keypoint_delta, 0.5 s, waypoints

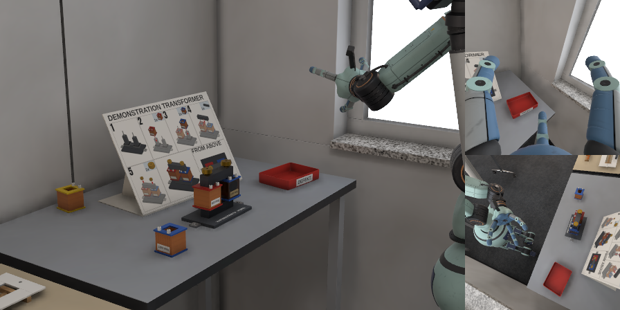R 293 364 2010, -19 7 98, 92 37 15, 142, tips 0 -82 147, 71 41 147, -71 41 147. Base. Camera 717, 0 28 96, 100 1 0

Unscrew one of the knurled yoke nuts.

R499500500501500499501500499 B604541500
